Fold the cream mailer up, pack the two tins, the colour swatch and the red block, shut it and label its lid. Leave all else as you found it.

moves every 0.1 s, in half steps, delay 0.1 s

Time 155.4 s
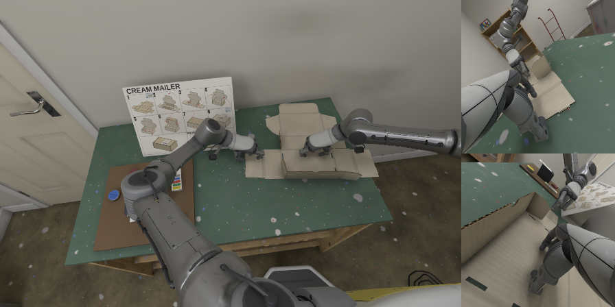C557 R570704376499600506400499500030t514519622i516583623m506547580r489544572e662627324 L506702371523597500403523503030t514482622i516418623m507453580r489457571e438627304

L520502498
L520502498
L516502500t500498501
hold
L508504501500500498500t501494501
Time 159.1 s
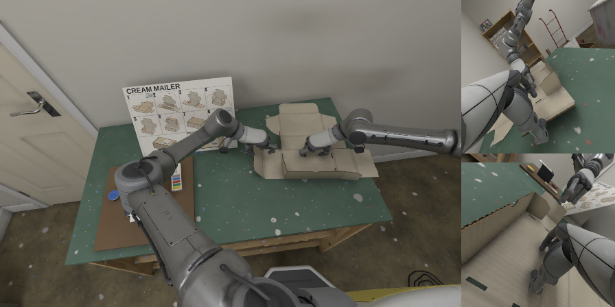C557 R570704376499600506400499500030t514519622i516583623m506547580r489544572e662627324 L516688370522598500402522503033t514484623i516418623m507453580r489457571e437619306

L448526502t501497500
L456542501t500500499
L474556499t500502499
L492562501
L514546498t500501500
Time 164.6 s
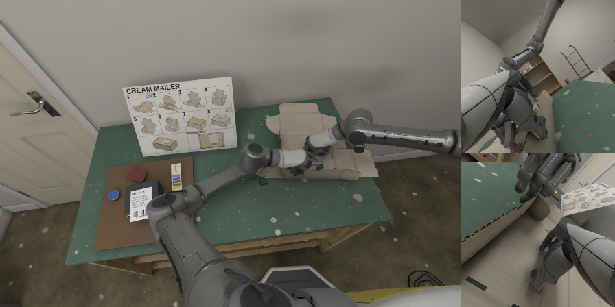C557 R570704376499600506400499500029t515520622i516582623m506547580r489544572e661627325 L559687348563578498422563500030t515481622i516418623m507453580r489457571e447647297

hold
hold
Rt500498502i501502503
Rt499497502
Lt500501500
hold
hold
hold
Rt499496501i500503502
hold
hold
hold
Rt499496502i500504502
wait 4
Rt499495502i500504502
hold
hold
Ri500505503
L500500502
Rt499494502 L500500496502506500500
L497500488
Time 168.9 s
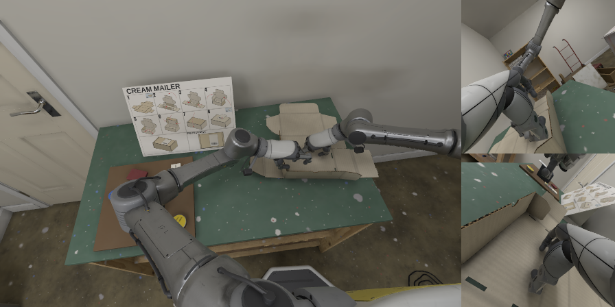C557 R570704376499600506400499500029t515520622i516582623m506547580r489544572e662627324 L539671350547589499412547504030t515481622i516418623m507453580r489457571e431622299

L408484556500500532500
L410488560499500530500
L412488564501500530500
L420490561501500530500
L452494537500500520500
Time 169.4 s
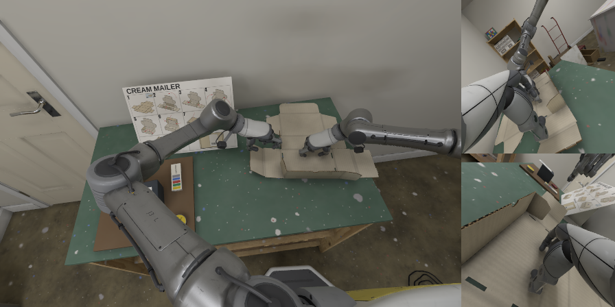C557 R570704376499600506400499500029t515520622i516582623m506547580r489544572e662627325 L514668366521598500402521504030t515481622i516418623m507453580r489457571e430604304

Rt498491502
Ri500509503 L498500500
hold
L502500500i500500501
Lt499502503i500496505m500500504r500500501
Lt498510509i502487510m499498521r499502514
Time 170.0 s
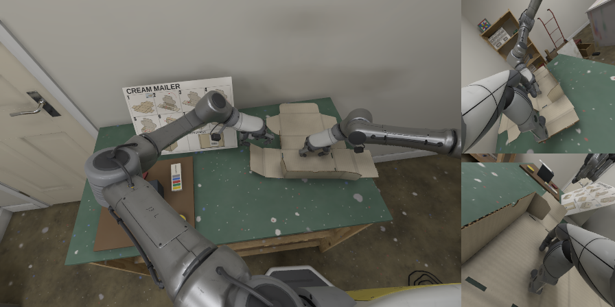C557 R570704376499600506400499500029t515520622i516582623m506547580r489544572e662627325 L511668368517598500402517504030t515481622i516417624m507453581r489457571e431603305

Lt496521512i505477511m498476544r498492539
Lt496523507i505480506m499443547r497452556
Lt497518501i506486501m501441530r498433543
Ri500510503 Li504494499m502465510r499443517
Lm501484500r503474500
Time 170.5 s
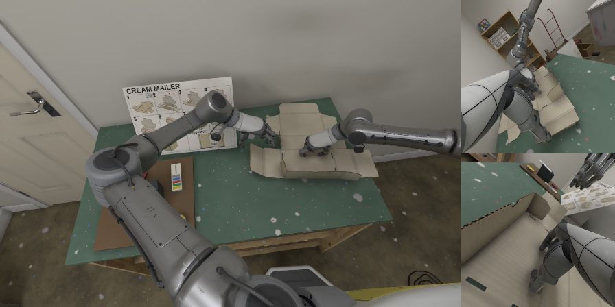C557 R570704376499600506400499500029t515520622i516582623m506547580r489544572e662627325 L511668368517599500402517504099t509508633i523389635m506396636r486404633e431603305

Rt498490502 Li501500500r502491498
R507522491498500500500 L506500501t501496501i501498500m500500499r502500499
R515492494496500504500 L530500503500500502500t501492501i501501500m500507500r500505500
R530464501497502510500 L557502504500500504500t502490501i500506500m500511500r500509500
R550456517498502514500t500500501i500500501 L571500502503500506500t502490500i500509500m500511500r500510500
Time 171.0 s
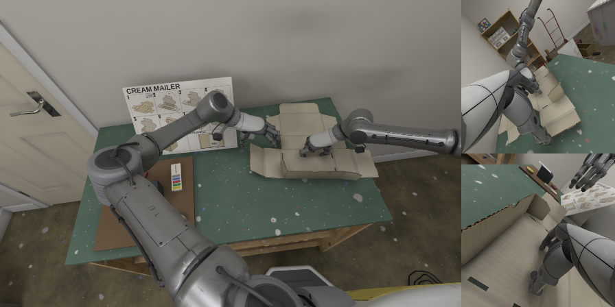C557 R571704375498600504400498500038t513513624i516589626m506547580r489544572e663627324 L513669368517599500401517504098t509505634i525390636m506392635r489391631e432603306

R571466522498502514500t502514498i501486498m500500498r500500498 L570498500503500506500t502490500i500510500m500511500r500510500
R579484526497502512500t502524496i502476495m500500496r500500497e532494480 L566500499502500504500t502491500i500510500m500510500r500510500
R580496530495502513500t503529492i504471490r500500497e522504481 L566502501502500504500t502490500i500510500m500510500r500510500
R580502532495502513500t502523492i504478489m500500497r500500497e514512484 L566504501502500504500t502490500i500510500m500511500r500511500
R578508530497502510500t498487502i498515502m500500502r500500503 L567504503502500504500t502491500i500510500m500505500r500511500
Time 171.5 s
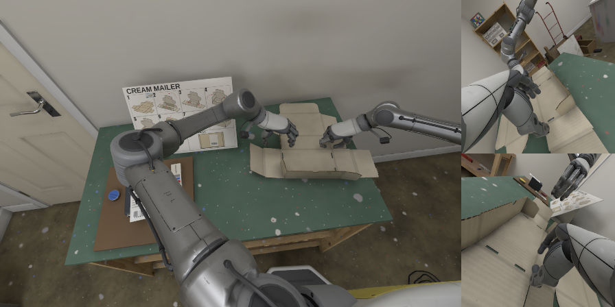C557 R589697382485599503401485502008t517533621i519568621m506547577r489544569e674624318 L532669369512599501401512504066t512490634i525407636m506409635r489408631e442602315

R563526525497500508500t496479504 L565508503503500506500t500498500i500509500m500505500r500505500
R544542517497500506500t496479504r500500503 L563516501503500506500t500498500i500504500m500504500r500503500
R521530508i499506501m500500502 L554530500503500506500t500501500m500501500
R504510502 L546542499502500504500t501489498i500507498m500503499
R500500498502502500500 L532550499502500504500t500499500i500502500m500501500r500501500
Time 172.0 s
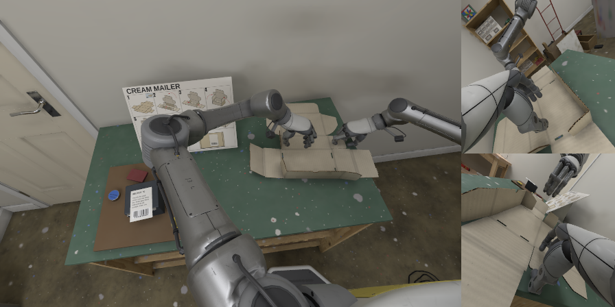C557 R603704388477597500403477503029t515520622i517582623m506547579r489543571e674631315 L549674370507600502400506504049t513482634i525417636m506418635r489417631e455602324

L522558498502498504500t500498500i500502500
R500500498500500500500 L518562498505498506500t499503501i500497501
L516562498505500506500
L514562498502500504500i500499500
Rt500498501 L512560499502500504500
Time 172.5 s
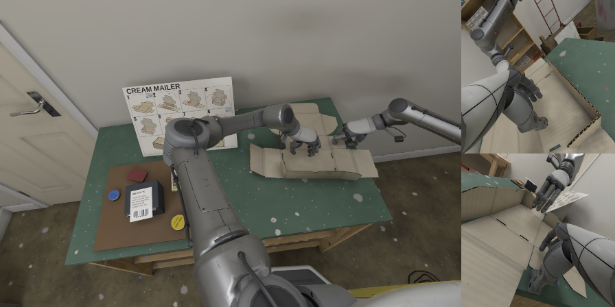C557 R604704388477597501403477504029t515520622i517582623m506547580r489543571e674631315 L556690370502600505400502504045t514480634i525419636m506419635r489418631e464609328

L508546497
R498498498 L502532498
R490500497 L498526498
R482500498t500497500 L500522498
R478500500 L498524498
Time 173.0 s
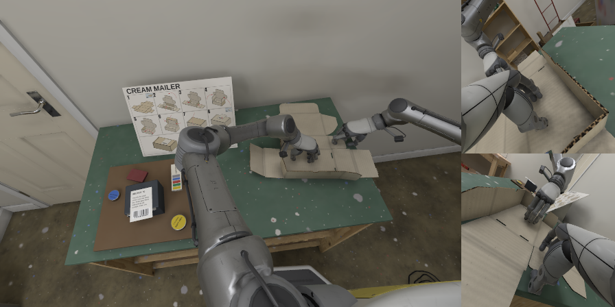C557 R603703388477597501403477504030t514519622i517582623m506547580r489543571e673631315 L558701371501600505400501504045t513480634i525420635m506419635r489418631e469617328

R480502502t500499500 L496524498t500498500i500498501
R484502502 Li500497501
Rt501504501 Li500496501
Rt501506501 Lt501496500
Rt501508501 Li500495501
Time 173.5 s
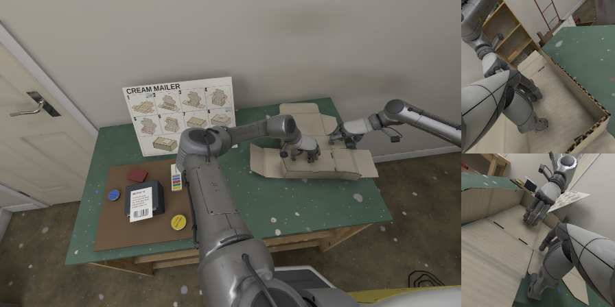C557 R600703387478598501403478504036t514513622i517582623m506547580r489543571e672631316 L559701371501600505400500504046t513482634i525421635m506419635r489418631e469617328

Rt502509501 Li500494501
R492500501t502510501 Lt501495500
R492498501t502511500
R490496501 Li500493501
R490492501t502512499 Lt501495499
R490486501t502513499
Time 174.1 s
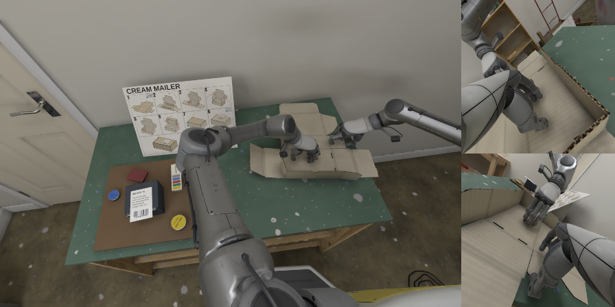C557 R600703388478598501403478504035t514514623i517582623m506547580r489543571e672631316 L558701371500600505400500504045t513481634i525421635m506419635r489418631e469617328

R488480499t503514498 Lt501494500i501493502
R486476500t503515498 Lt501494500
R484474500e499484508 Li501492502
R480472500t503517497
R476472501t503517497 Lt501494500
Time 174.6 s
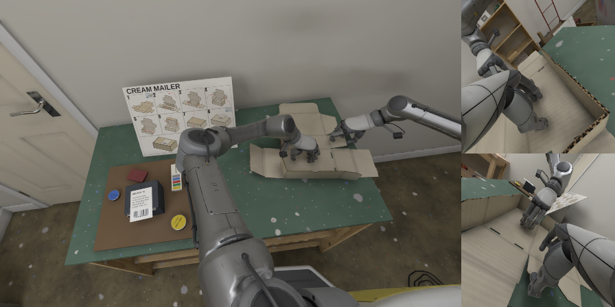C557 R599696388478598501403478504034t514515623i517582623m506547580r489543571e674627317 L558701371501600505400501503045t513481634i525421635m506419635r489418631e469617327

R474474499t503517497 Li500491502
R472478499t503516498 Lt501493499i500491501
R478490498 Li500490501
hold
Rt501505501
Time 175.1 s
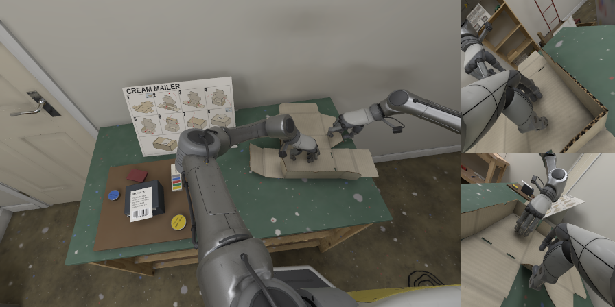C557 R595690388478598501402478504021t516528619i517582623m506547580r489543571e674624318 L558701371501600505400501504044t514479634i525419635m506419635r489418631e469618327

Rt500500502 Lt501495500i500491501
Rt499497503
Rt499495503
Rt499494503
Rt499495503
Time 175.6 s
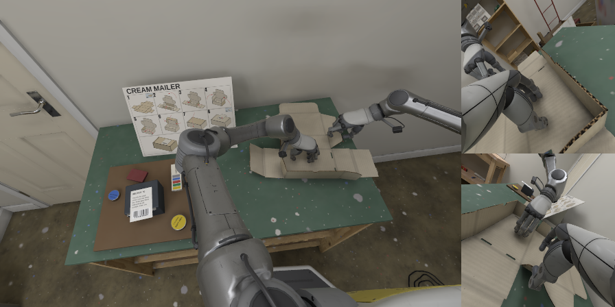C557 R595690388478598501403478504026t515523621i517582623m506547580r489543571e674624318 L558701371501600505400501504044t514479634i525419635m506419635r489418631e469618327

Rt499497503 Li500490501
hold
Rt500502502 Lt501496500
hold
Rt501506501
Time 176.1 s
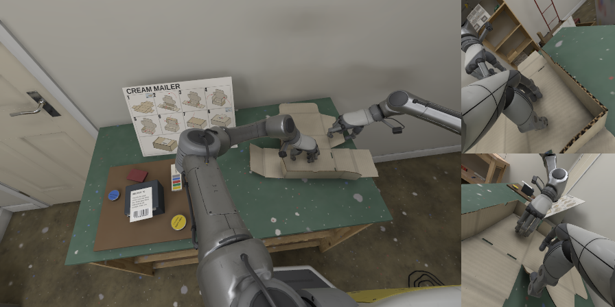C557 R595691388478598501403478504034t514514624i517582623m506547580r489543571e674624318 L558701371501600505400501504044t514479634i525419635m506419635r489418631e469618327

Rt501507500
Rt501506501
R516512498t500504500i500496500
R546520497t501503500i501493500 Li500489501
R546540499t500501500i501490501
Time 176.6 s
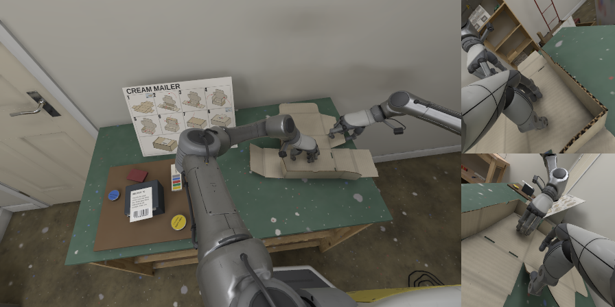C557 R600693388478597501403478504029t514518624i517579623m506547580r489543571e675626316 L558701371501600505400501504044t514478634i525419635m506419635r489418631e469617327

R526560499t500505499i500497499e486528498
R496552498t500500499i499500500 Lt500498500
R476522503t500502498i500498500
R465486508502500496500t501504499i501496501
R463460512501500492500t501508499
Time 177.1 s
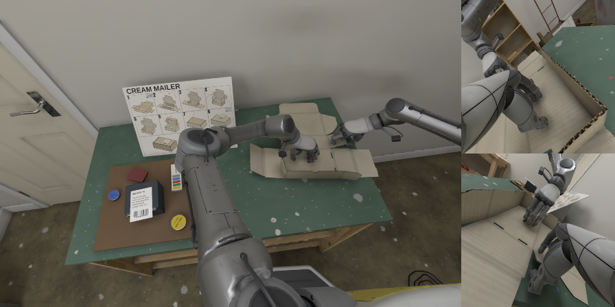C557 R598701388478598501403478504023t515521622i518573624m507547580r489543571e672629317 L558701371501600505400501504044t514478634i525419635m506419635r489418631e469617327

R455456515499500492500i500498500
R446462518499500490500t500510498i501489496m500500498r500500498 Lt500499500
R437480517501500488500t501520494i503479489m500500496r500500497
R433498517501500488500t502525491i505476486r500500497e444484538
R437520513500500486500t499498502i498510504m500500502r500500502
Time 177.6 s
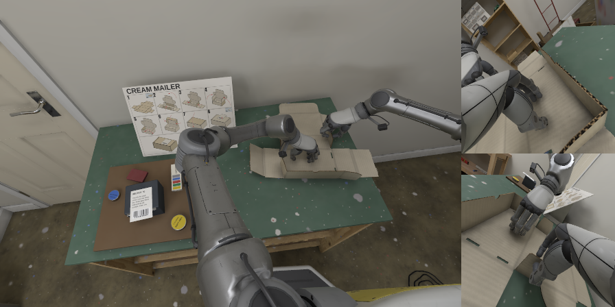C557 R586694392487599500401487504000t517536619i520557617m507547577r489544569e665624324 L558701371501600505400501504044t514479634i525419635m506419635r489418631e469617327

R443534510501500488500t499494504i497515507m500500502 Lt500499500
R458530507501500492500t498494504i497516506m500500502
Ri499506502m500500502 Li501490502
Ri500499499
Rt500499500
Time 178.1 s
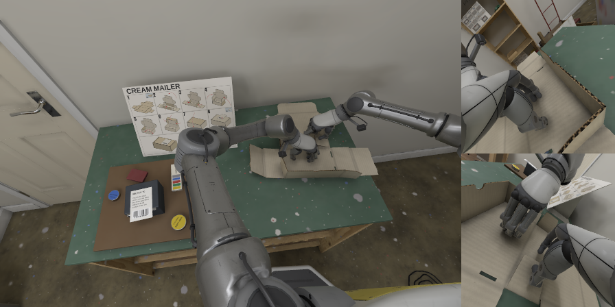C557 R576700395495600500400495504015t516529623i517574625m507547580r489544571e653624330 L558701371501600505400501504044t514479634i524419636m506419635r489418631e469617328

R502502498 Lt500500501i502490501
Li502489501
Rt500501500
Rt500501499
Rt500502499 Lt500501500i502489501
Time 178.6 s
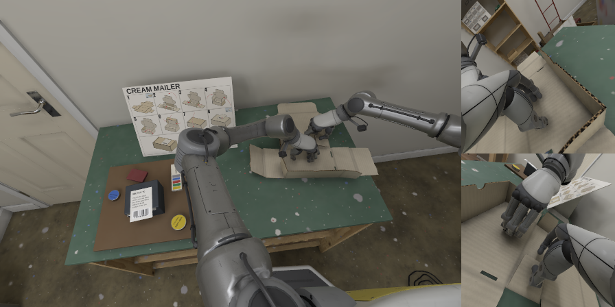C557 R576700394495600500400495504014t516529623i518572624m507547580r489544571e654624330 L558701371501600505400501503044t514479635i524419636m506419635r489418631e469617328

hold
Li503489500
R502502502t500502500
Lt500501500
R502502500 Lt500502500
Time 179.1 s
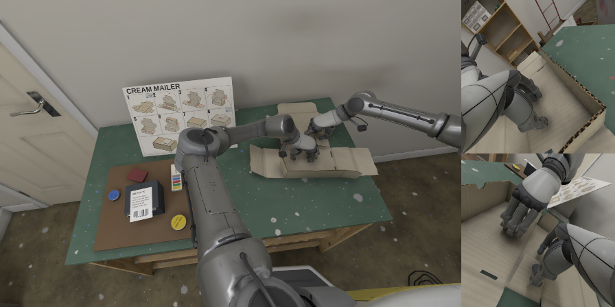C557 R576700394495600500400495504012t516531622i518572624m507547580r489544571e653625330 L558701371501600505400501503044t514479634i525418635m506419635r489418631e469617328

hold
hold
R511492505500500496500t500503500i500497500
R523486510499500494500t501505500i501495500 Lt500502500
R529482507500500496500t501505500i501495500 Li503491502
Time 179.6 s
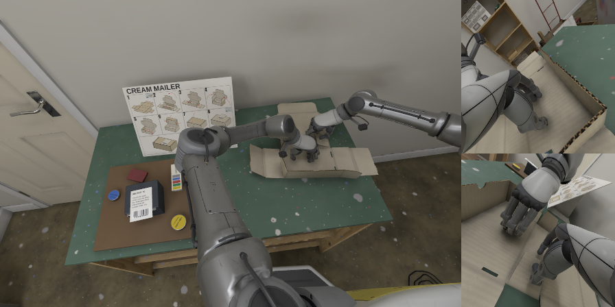C557 R579699396497600500400497504008t517534622i518569624m507547580r489544571e654623330 L558701371501600505400501503045t514479634i525418635m506419635r489418631e469617328

R532480501500500498500t501505500i501495500
R538482498t500499500i500495500 Lt500501501i501494502
R538490498i500495500 Lt500494500i500501500m500502500
R534496500i500495500 Lt501488499i499505499m500503499
R526500499i501494500 Lt501489499
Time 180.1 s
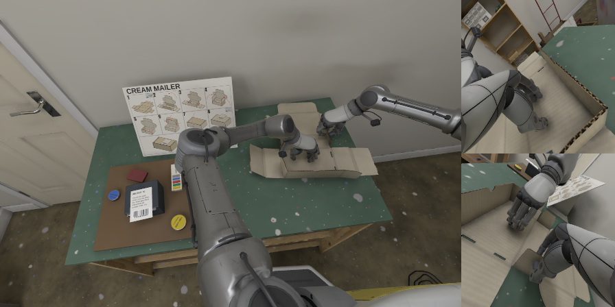C557 R587695395498600500400498504003t517535622i519563624m507547580r489544571e660621328 L558701371502600505400501503044t514480634i525419635m506420635r489418631e469618327

R518502498i501494500 Lt500492499i500503500
R510500499t500501500i500499499 Lt500494499i500502500m500499500
R504500500t501506499i501496498m500500499r500500499 Lt500495500
Rt500501500i500498500m500501500r501500500 Lt500496500i500501501m500498501
Rt501503500r501500500 Lt500494500
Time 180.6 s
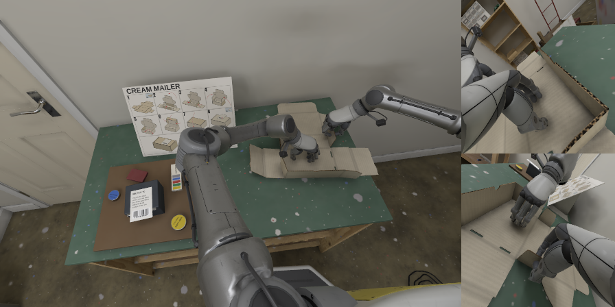C557 R591695395498600500400498504000t518538622i520556623m507547580r489544571e662621327 L558701371501600506400500504044t513480634i525420635m506420635r489418631e469617328

Ri500499499 Lt500493499i500502500m500500501
Rt501509497i502492495m500500497r499500498 Lt500494499i500501500
Rt501514495i502487492r499500497 Lt500495499
Rt501515494i502487492m500500497r500500497 Lt500496500i500501501
Rt501514495m500500497r500500497 Lt500495500
Rt501514495m500500497r500500497 Lt501493499i500502500m500500499
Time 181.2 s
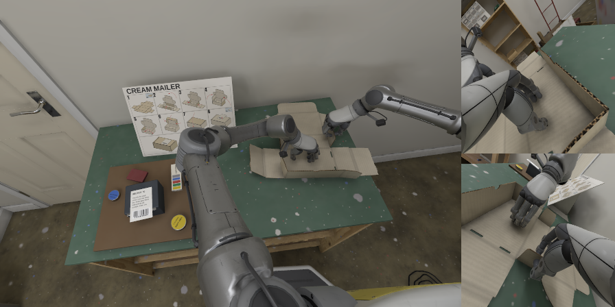C557 R591696395498600500400498504000t518540622i522554622m507548577r489544568e662621327 L559701371501600506400501504045t513481634i524420635m506420636r489418631e469617328

Rt501514495m500500497r500500497
R498498500t502514495i502487493m500500497r500501497 Lt500495500i500501500
R498496498t502514494m500500497r500501497 Lt500493500
Rt501514494m500500497r500501497 Lt501489499i500505500m500501500
Rt502514494m500500497r500501497 Lt501486498i500506500m500502500
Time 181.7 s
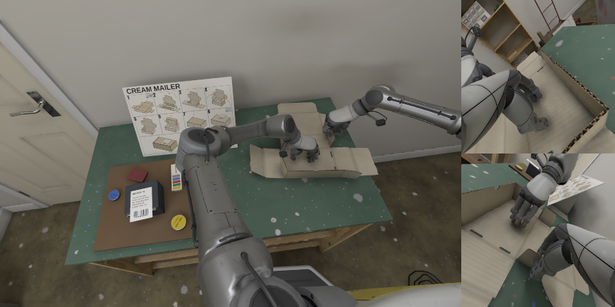C557 R591695395498600500400498504000t518540622i520554623m507548572r489545563e662621327 L558701371501600506400500504044t514480634i525420635m506420635r489418631e469617328

Rt502514494m500500497 Lt501487498
Rt502514494m500501498r500501499 Lt501490499i500505500
R500494498504500498500t502514494m500501498r500501499 Lt499500500i500502500m500499500
R502488496508500497500t502514494e510484499 Lt499504501i500500501m500498500
R502482486514500496500t502514494 Lt499505501
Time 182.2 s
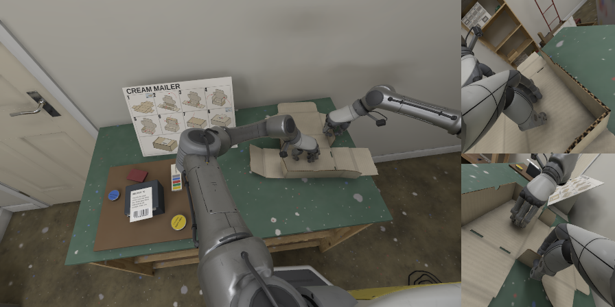C557 R591695395499600502400499504000t518540622i520554623m507549568r489546560e664619326 L559702371502600505400502504033t515470632i524422634m506422635r489418631e469618327

R499476474520500498500t502514494 Lt498506501i500499501
R500476460524500497500t501514493i503487491 Lm500499501
R499478452526500499500t502516493i504485490 Lt498507502
R496484448528500501500t502516493 Li500498501
R496484444528500501500t502516493
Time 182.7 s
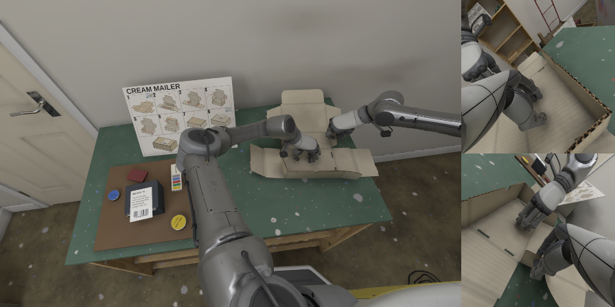C557 R592691387501597522400501504000t518541622i520555624m507549567r489546560e678616318 L559701371502600505400502504034t515471633i525422634m506420635r489418631e469618327

R494494446526498499500t502516493
R493504451524498499500t502516493 Lt498508501
R491512457522500502500t502517492
R492516463520500502500t502517492
R495518470516498500500t502517492
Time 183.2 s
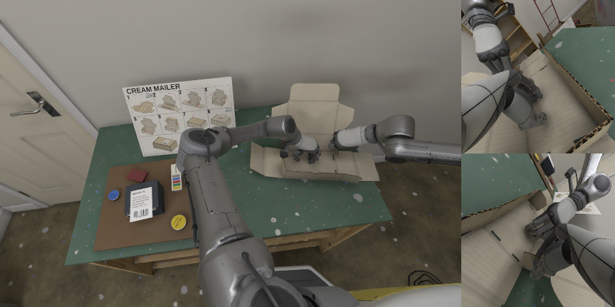C557 R591691377502590543400500504000t518541623i520555624m507549567r489546560e685625308 L559701370502600505400501504034t515471633i526421635m506420635r489418631e469618327

R496520478510498499500t502516493
R494518485506500499500t502516493
Rt502516493
Rt502516493
Rt502516493 Lm500499500
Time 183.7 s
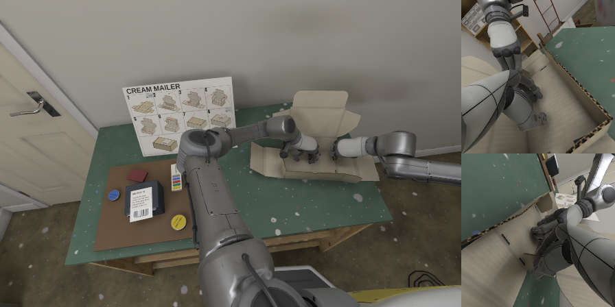C557 R591694373502585552400500504000t518540622i520555624m507549567r489546560e686634301 L559702370502600505400502504034t515471633i526421634m506420635r489418631e469618327

Rt502516494 Li499498501
Rt502523489i505478484m500500501
Rt503527487i506475481 L490526501
R498508496t503527487
R497510492t503527487
R495510490t503527486
R495510489t503527486
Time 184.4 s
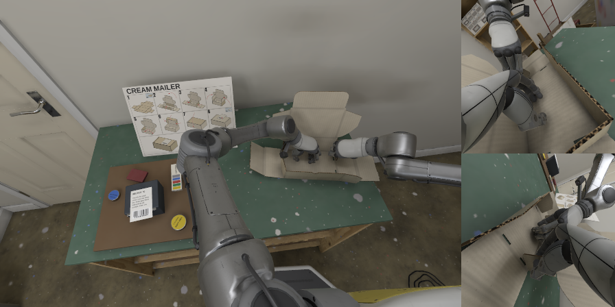C557 R591694372502585552400500504000t518540622i520554624m507549568r489546560e686634301 L559702370502600505400502504034t515471632i526422634m506419635r489418631e469618327

R497510488t503527486
R497508488t503527486
R495506489t503527486
Rt503527486
R495502492t503527486
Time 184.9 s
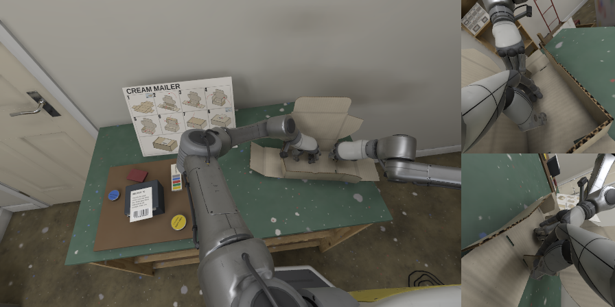C557 R591696371502585552400500504000t518540622i520554624m507549568r489546560e687635299 L559702370502600504400502504034t515471632i526422634m506419635r489418631e469618327

Rt503527486m500500499
Rt503527486
Rt503527486
R495504490t503527486
R495510489t503527486
R493512489t503527486
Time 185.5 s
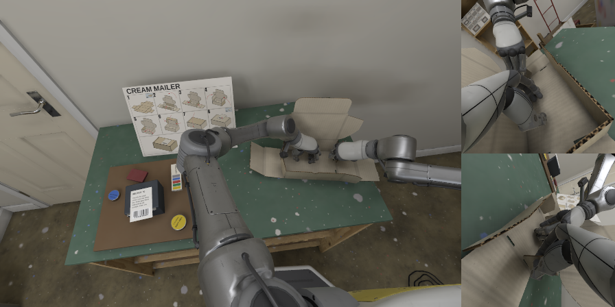C557 R591696370502585552400500504000t518540622i520554624m507549567r489546560e687636299 L559702370502600504400502504034t515471632i526422634m506419635r489418631e469618327

Rt503527486
Rt503527486
Rt503527486
Rt503527486
Rt503527486 L488500499502500502500
Rt503527486 L488454497500500500500
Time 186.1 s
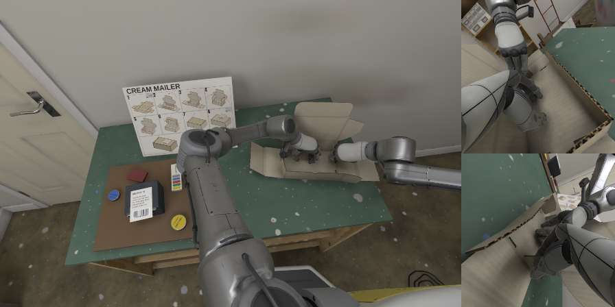C557 R591697370502585552400500504000t518540622i520554624m507549567r489546560e687636299 L559701370502600505400502504036t515472633i526421635m506419635r489418631e469618327

R497504494t503527487 L489406493498502496500
Rt503527487 L487382489497504494500t500502500i500499500
Rt503527487 L473394489497504492500
Rt503527487 L473438491
Rt503527487 L483480496
